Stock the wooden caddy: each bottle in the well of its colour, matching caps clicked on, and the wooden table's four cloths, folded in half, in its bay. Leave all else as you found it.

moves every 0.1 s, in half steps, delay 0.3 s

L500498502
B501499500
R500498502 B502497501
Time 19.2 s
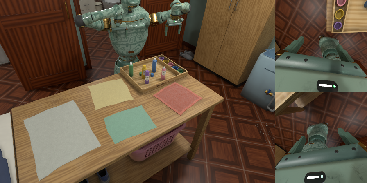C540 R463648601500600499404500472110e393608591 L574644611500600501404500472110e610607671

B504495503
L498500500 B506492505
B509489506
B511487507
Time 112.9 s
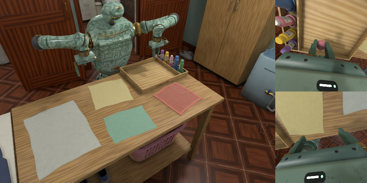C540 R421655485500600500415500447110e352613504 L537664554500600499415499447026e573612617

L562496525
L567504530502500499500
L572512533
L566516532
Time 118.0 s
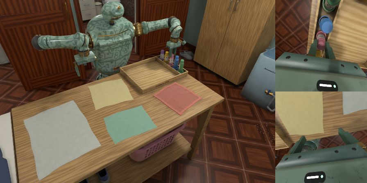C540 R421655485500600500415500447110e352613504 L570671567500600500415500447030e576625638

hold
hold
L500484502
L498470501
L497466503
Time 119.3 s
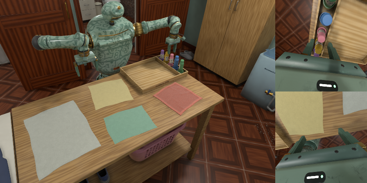C540 R421655485500600500415500447110e352613504 L567664570500600500415500447046e575623641

L487502522
L491512514
L494524509
L497530503
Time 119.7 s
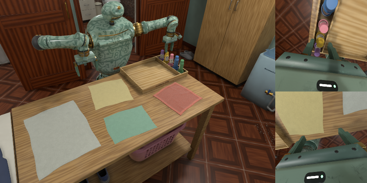C540 R421655485500600500415500447110e352613504 L563664577500600500415500447046e574625647

L500530502
L500520502
hold
hold
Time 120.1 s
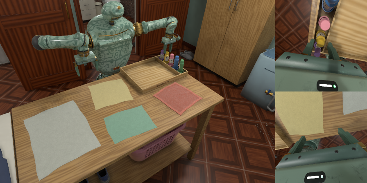C540 R421655485500600500415500447110e352613504 L561669579500600500415500447046e574628649

hold
L500498502498500500460
L500498502500500500460
L500498500500500500474
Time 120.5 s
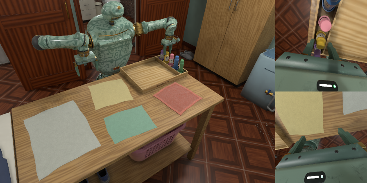C540 R421655485500600500415500447110e352613504 L561671579500600500415500447046e574629649

hold
hold
hold
hold
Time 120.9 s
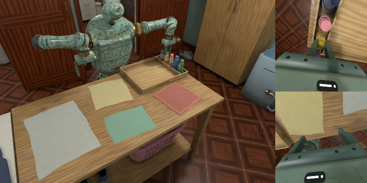C540 R421655485500600500415500447110e352613504 L561671579500600500415500447025e574629649

hold
L500496502
L500492502
L500490502
L498490500
L498492500
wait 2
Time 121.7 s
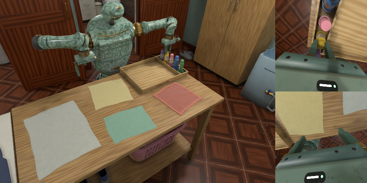C540 R421655485500600500415500447110e352613504 L561670579500600500415500447025e574628649

hold
L500504502
L500508502
L500508500
L500508500
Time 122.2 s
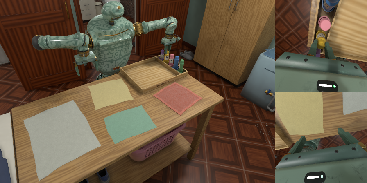C540 R421655485500600500415500447110e352613504 L561669579500600500415500447025e574628649

hold
hold
hold
L500500502500500500521
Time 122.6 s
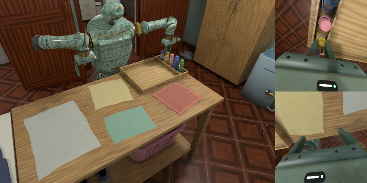C540 R421655485500600500415500447110e352613504 L561671579500600500415500447025e574629649

hold
hold
hold
hold
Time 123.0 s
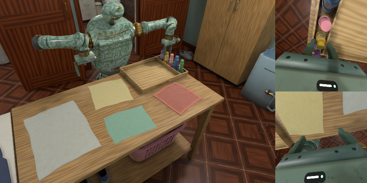C540 R421655485500600500415500447110e352613504 L561672579500600500415500447046e574629650

hold
L500484500
L498470501
L497466503
L497472505
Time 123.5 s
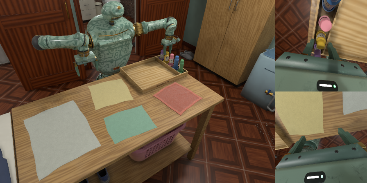C540 R421655485500600500415500447110e352613504 L561671579500600500415500447046e574629650

L493484511
L490494516
L486500525
L480500534
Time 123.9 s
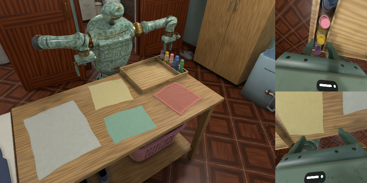C540 R421655485500600500415500447110e352613504 L561665580500600500415500447046e574627649

L477502538
L479502536
L483502531
L486504523
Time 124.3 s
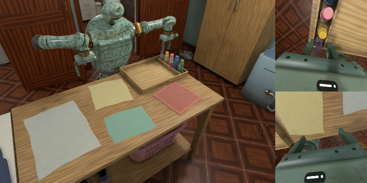C540 R421655485500600500415500447110e352613504 L557665586500600500415500447046e573629653

L491516514
L494530509
L499538506
L499538504
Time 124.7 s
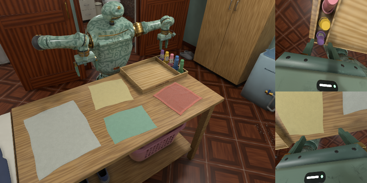C540 R421655485500600500415500447110e352613504 L554666592500600500415500447046e571632659

L498524501
hold
hold
hold
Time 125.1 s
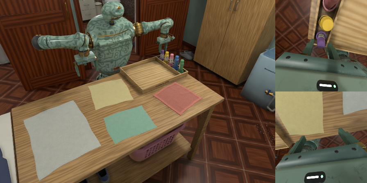C540 R421655485500600500415500447110e352613504 L553674593500600500415500447046e570635661

L500498502500500500460
L500498502500500500460
L500498500500500500471
hold
hold
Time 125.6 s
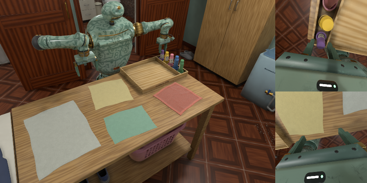C540 R421655485500600500415500447110e352613504 L553674593500600500415500447029e570635661

hold
L500496502
L500492502
L500490500
L500490500
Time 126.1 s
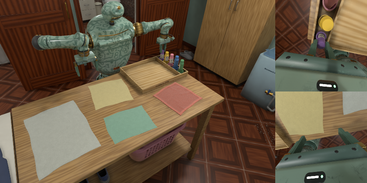C540 R421655485500600500415500447110e352613504 L553674593500600500415500447026e570635661

hold
hold
hold
L500502500
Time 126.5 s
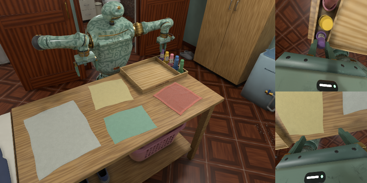C540 R421655485500600500415500447110e352613504 L553672593500600500415500447026e570634661

L500506500
L500508502
L500508502
hold
hold
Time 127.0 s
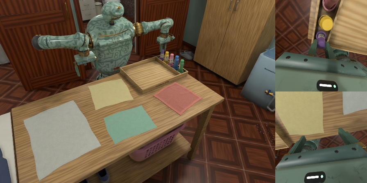C540 R421655485500600500415500447110e352613504 L553673593500600500415500447026e570635661

hold
L500500500500500500520
hold
hold
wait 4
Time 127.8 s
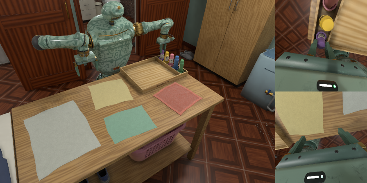C540 R421655485500600500415500447110e352613504 L553674593500600500415500447026e570635661

hold
hold
hold
hold
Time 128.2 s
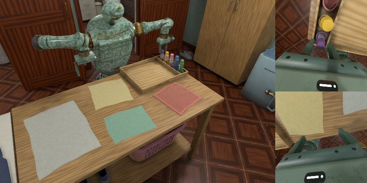C540 R421655485500600500415500447110e352613504 L553674593500600500415500447046e570635661

R500500500500504500496 L500478500
R500502500500508500490 L499456498
R500506498500510500500e499514494 L497450495
R500506498500512500496 L497454493
R500506498500516500500 L496470489500502500500
R502506499500518500495 L495486485500504500500
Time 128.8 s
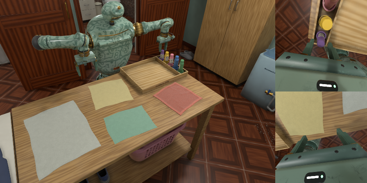C540 R421655485500600500414500449100e352613503 L553670592500600500415500447046e570634660

R503508497500518500500 L490494479500508500500
R503508497500520500496 L486494474500512500500
R501508496500522500500 L479494468500516500500e507472469
R501508496500522500496 L476496463500518500500
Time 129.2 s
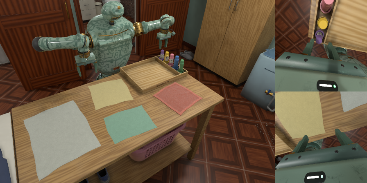C540 R422657485500600500409500459091e352615502 L553663590500600500415500448046e572630656

R501510496500524500500 L473496459498520500500
R503510497500524500497 L469496456498522500500
R503510497500524500500 L468496453500524500500
R503510497498526500496 L466496451500526500500
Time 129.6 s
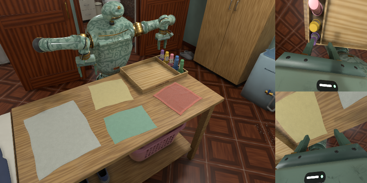C540 R422659483500600500403500474083e353616502 L549662583500600501409500458046e574624649

R503510497498526500500 L465498449500528500500
R503510497500526500497 L462496450498528500500
R501510496500526500500 L462498450498526501500
R501510496500526500497 L462498450500526502500
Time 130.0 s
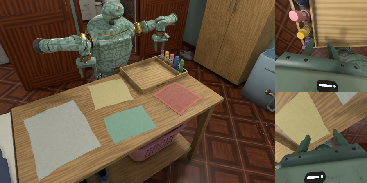C540 R423661482500600500400500493076e353617501 L542662573500600501403500474046e575619636

R503510497500524500500 L464498453500526500500
R503510495500522500497 L463498454498524500500
R503510497500522500500 L463500456498524500500
R502510499500524500497 L463502456500524500500
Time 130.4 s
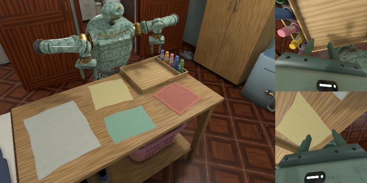C540 R423664482500600500401500512070e354618500 L534661562500600501400500494046e575615621

R503510497500524500500 L460504454500524500500
R503512497500524500497 L456508451500526500500
R503512497500524500500 L454510450498528501500
R505512497500526500497 L451512447498530501500
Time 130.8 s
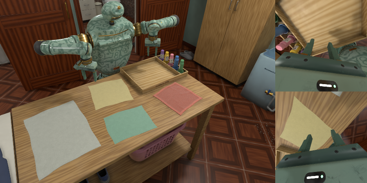C540 R424666481500600500404500529064e354619499 L527662552500600501401500513046e572613608

R505512497500526500500 L449514445498530500500
R505514497500526500497 L449516445500530500500
R505514497498526500500 L447516444500530500500
R504514499498526500500 L447516444498530500500
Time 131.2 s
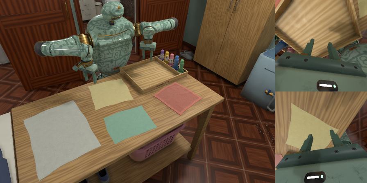C540 R425669480500600500411500546058e355620498 L517664541500600500405500533046e567615593

R504512499500524500500 L447518444498530500500
R505512497500524500495 L447520444498530500497e454534440
R505512497500524500500e507498497 L449520447500530500500
R504512499500524500500 L451520447500530500500
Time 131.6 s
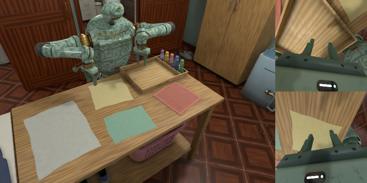C540 R426672479500600500422500563055e356622498 L506668529500600501415500553046e558618578

R504510499500522500500 L450518449498528501500
R504512499500522500496 L452520452498526500500
R504512499500520500500 L457520455498526500500
R504510499500518500500 L459518457498524500500
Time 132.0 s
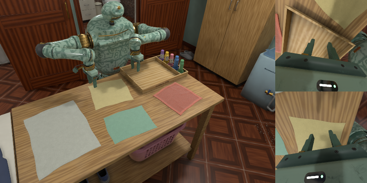C540 R427675478500600500435500576050e357622497 L495672517500600501429499571043e547624566

R504508499498518500500 L462516460498522500500
R504508499498516500497 L466514463498520500500
R502508499500514500500 L470512468498518500500
R502506500500512500500 L475510474498516500500
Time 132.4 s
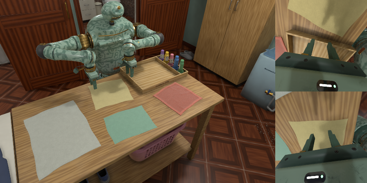C540 R428678478500600500447499585046e358623496 L485676507500600501444499583043e536629557

R502504500500510500500 L479508477500512500500
R502502500500508500500 L483506484500510500500
L492502492
L499500498
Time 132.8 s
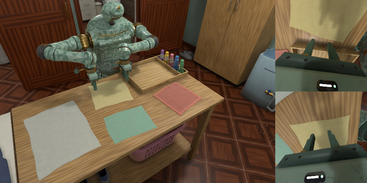C540 R429680477500600500457500590043e359624495 L478679500500600500456500590043e526633553

hold
hold
R498510500 L500510500
R499520498 L498522500
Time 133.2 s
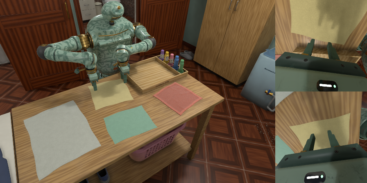C540 R430680477500600500460500592043e359624495 L476680497500600501460500592043e523634552

R499528496 L498532500
R499534496 L499538498
R499536496 L500542498e500538502
R499536496 L498542500
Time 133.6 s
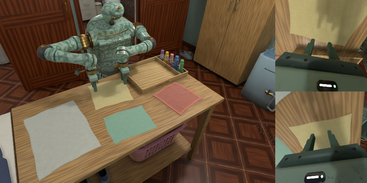C540 R429683477500600500460500592043e359625495 L476684497500600500460500592043e523636551

R499532496 L498538500
R499528498 L500530500
R500522500 L500524502
R500518502 L500518502
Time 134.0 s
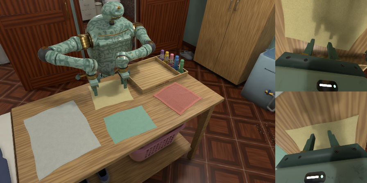C540 R429691475500600500460500592043e359628494 L476693497500600501460500592043e522643551

R500512502 L500514500
R500510502 L500512502
R500508502 L500510502
R500506500 L500510500500500500497
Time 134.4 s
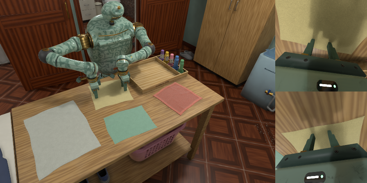C540 R429696475500600500460500592043e360630494 L476698497500600500460500592043e522647552

R500504500
R500504500500500500497
hold
hold
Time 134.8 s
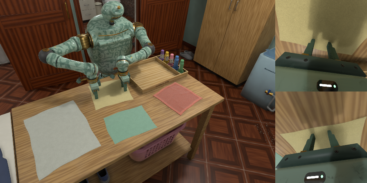C540 R429697475500600500460500591043e360630494 L475698497500600500460500592041e522647552

hold
hold
L500510500500500500503
R500504500502500500503
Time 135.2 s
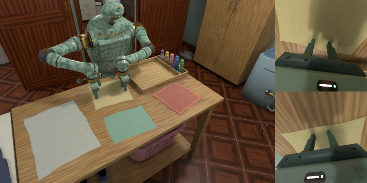C540 R429697475500600499460501591040e360631494 L475698497500600500460500592041e522647552

L502508500
R500502500502500500497 L502504500498500500497
R500502500502500500491 L500502500498500500491
L502502500500498498500
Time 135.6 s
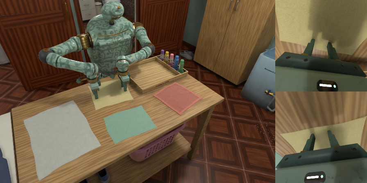C540 R429697475500600499460501591043e360631494 L475698497500600500460500592043e522647552

hold
hold
R500502502500500500496 L500502500500500500496
hold
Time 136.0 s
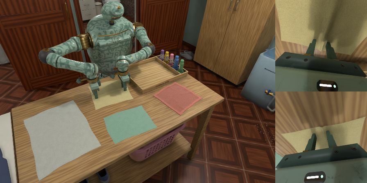C540 R429697475500600500460500592034e360631494 L475698497500600500460500592034e522647552

hold
R500502502502502500495 L500502500498500500495
hold
hold
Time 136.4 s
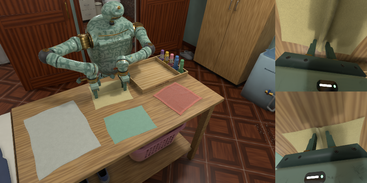C540 R429697475500600499460501591030e360631494 L475698497500600501460499592030e522647552

R498502501500500500495 L500502500500500500495
hold
hold
R500502502502500500494 L502502500500500500494
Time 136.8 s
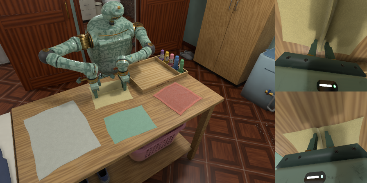C540 R429697475500600500460500592020e360631494 L475698497500600500460500592020e522647552

hold
hold
R500502502500500500493 L500502500500500498493
R500502500500500500493 L500502500500500498493
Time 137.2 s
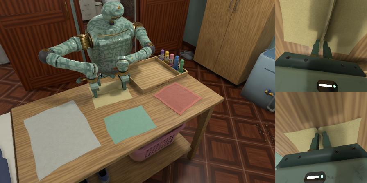C540 R429697475500600500460500592014e360631494 L475698497500600500460500592015e522647552

R500502500500500500495 L500502500500500500495
R500502502
hold
hold
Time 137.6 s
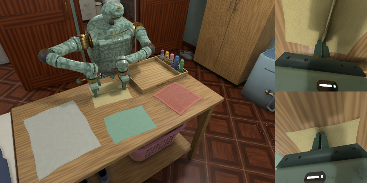C540 R429697475500600500460500592005e360631494 L475698497500600500460500592002e522647552

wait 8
R500494502 L500494502
R500482502502498500500 L500482502
R500470502 L500470502500498500500
R500462502500498500500 L500462502
